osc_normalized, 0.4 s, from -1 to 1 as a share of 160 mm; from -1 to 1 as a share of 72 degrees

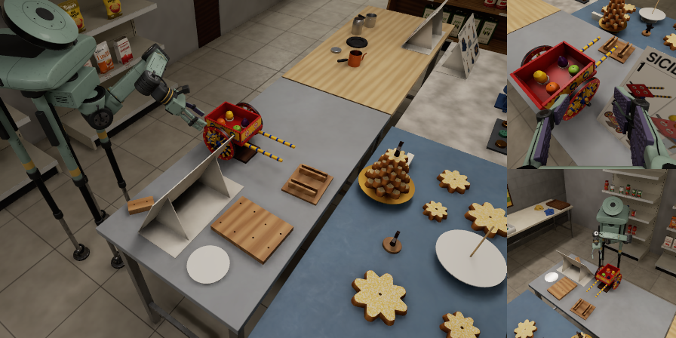R 732 -65 262, 68 20 -71, 28 -96 0, 70. Base. Camera 1149 -1183 1140, -13 70 -70, 98 18 0

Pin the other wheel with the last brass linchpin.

done
